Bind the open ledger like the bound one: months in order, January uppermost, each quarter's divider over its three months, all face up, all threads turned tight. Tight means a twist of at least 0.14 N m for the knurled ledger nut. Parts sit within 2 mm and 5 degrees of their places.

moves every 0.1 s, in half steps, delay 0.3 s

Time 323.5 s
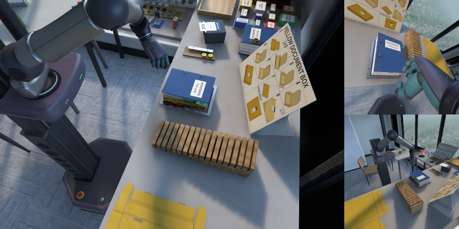C558 R484681433500600500568500427018t517524607i517570608m506544574r491540566l479539559e459579378

B511565471
B512564471
B511562471
B510560472
B510557474
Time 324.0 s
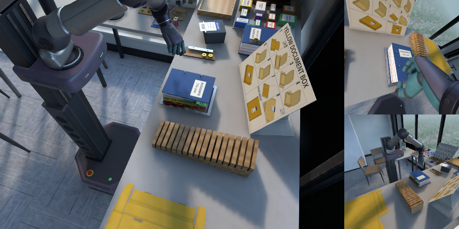C558 R503681454500600500559500419018t517524607i517570608m506544574r491540566l479539559e471579401

B509554476
B508549478
B507544480
B507539483
B506533485
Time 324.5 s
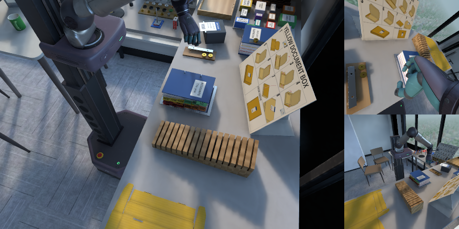C558 R522681470500600500551500414018t517524607i517570608m506544574r491540566l479539559e485579421

B504527488
B503520491
B502513494
B501506497
hold
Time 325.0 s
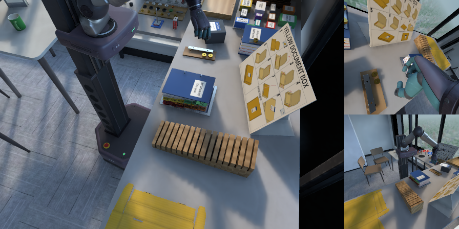C558 R534681478500600500546500411018t517524607i517570608m506544574r491540566l479539559e495579432

hold
hold
hold
R499500513500514500500
R498502527500530500500
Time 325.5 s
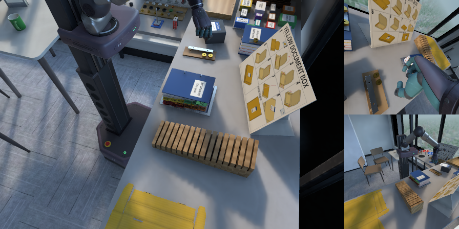C558 R535681479500600500545500411018t517524607i517570608m506544574r491540566l479539559e496579434

R498510546500550500500
R497522557500564500500
R499542563498574499500
R498562560498576499500
R497580550498568499500
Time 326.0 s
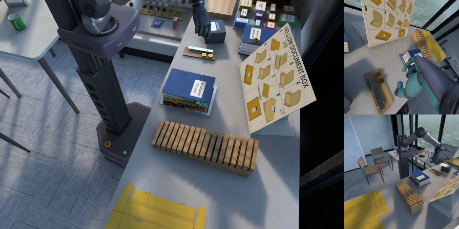C558 R535682484500600500528500404018t517524607i517570608m506544574r491540566l479539559e499581439

R496590537500558500500
R495586523500542500500
R496574514500526500500
R496548507
R496524502501506498500
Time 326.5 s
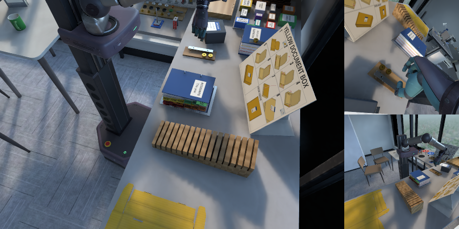C558 R536694494500600500485500401018t517524607i517570608m506544574r491540566l479539559e507597453

hold
hold
hold
R498516499
R499532497
